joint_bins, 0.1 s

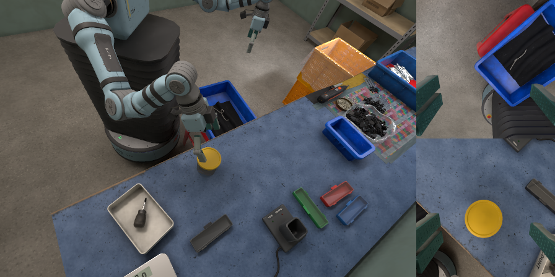R joints 43 40 96 35 -113 0, 489 -425 172, 42 -10 -90, -2 -99 11, 118. L joints 69 0 45 0 -115 0, 552 212 129, 0 0 -100, 0 -100 0, 120. Torso joints 193. Camera 494 -743 704, -2 53 -85, 96 23 13

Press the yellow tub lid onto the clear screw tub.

125 131 138 130 130 133 252 128 128 128 128 128 128 255 128
